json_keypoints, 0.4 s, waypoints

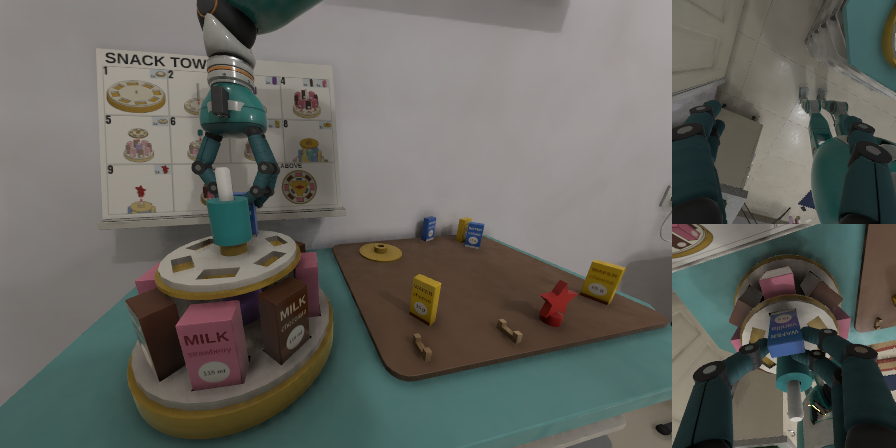R 533 -121 201, -16 10 -98, -57 -82 1, 24, tips 0 -22 145, 12 25 147, -12 15 145. L 312 325 322, 0 0 -100, 0 -100 0, 126, tips 0 75 145, 12 -74 147, -12 -74 147. Base. Head -35 18. Camera 184 -53 265, 78 -54 -31, -57 -82 0
{"right": {"points": [552.6, -133.8, 319.2, 545.7, -103.1, 201.3, 520.6, -139.6, 201.6], "thumb": [0.0, -21.7, 144.8], "index": [11.5, 24.7, 146.7], "middle": [-11.5, 14.7, 144.6]}, "left": {"points": [311.7, 325.3, 442.4, 312.2, 252.2, 322.4, 311.8, 398.3, 322.3], "thumb": [0.0, 75.1, 145.4], "index": [11.5, -74.1, 146.5], "middle": [-11.5, -74.1, 146.5]}, "base": [0.0, 0.0, 0.000], "head": [-0.607, 0.314]}

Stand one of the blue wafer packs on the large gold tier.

{"right": {"points": [561.4, -133.1, 311.4, 545.9, -108.7, 193.9, 529.0, -133.2, 194.9], "thumb": [0.0, -13.4, 141.9], "index": [11.5, 10.0, 141.9], "middle": [-11.5, 14.2, 144.5]}, "left": {"points": [311.7, 325.4, 442.3, 312.2, 252.2, 322.4, 311.8, 398.3, 322.2]}, "base": [-0.1, 0.0, 0.000], "head": [-0.605, 0.314]}
